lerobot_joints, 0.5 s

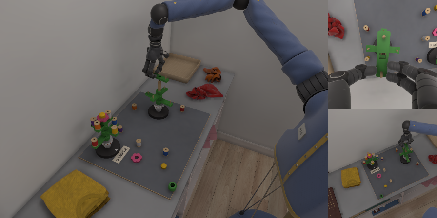R joints 129 46 -132 90 -78 26 62, 812 -461 277, 0 1 -100, 42 91 1, 21, tips 0 -24 159, 15 20 160, -15 20 160. Torso joints 624. Base. Camera 594 651 987, 10 -75 -65, -98 -17 4
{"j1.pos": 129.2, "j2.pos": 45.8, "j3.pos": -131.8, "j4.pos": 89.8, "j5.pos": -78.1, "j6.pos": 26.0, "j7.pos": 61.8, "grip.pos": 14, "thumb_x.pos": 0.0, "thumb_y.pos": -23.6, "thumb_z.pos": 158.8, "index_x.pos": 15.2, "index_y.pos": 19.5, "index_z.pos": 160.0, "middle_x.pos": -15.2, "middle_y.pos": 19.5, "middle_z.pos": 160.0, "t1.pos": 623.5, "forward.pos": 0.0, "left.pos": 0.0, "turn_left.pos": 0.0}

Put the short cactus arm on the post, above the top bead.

{"j1.pos": 128.7, "j2.pos": 46.1, "j3.pos": -131.5, "j4.pos": 90.2, "j5.pos": -77.9, "j6.pos": 25.9, "j7.pos": 62.0, "grip.pos": 4, "thumb_x.pos": 0.0, "thumb_y.pos": -14.6, "thumb_z.pos": 154.3, "index_x.pos": 15.2, "index_y.pos": 12.8, "index_z.pos": 156.9, "middle_x.pos": -15.2, "middle_y.pos": 11.8, "middle_z.pos": 156.8, "t1.pos": 623.7, "forward.pos": 0.0, "left.pos": 0.0, "turn_left.pos": 0.0}
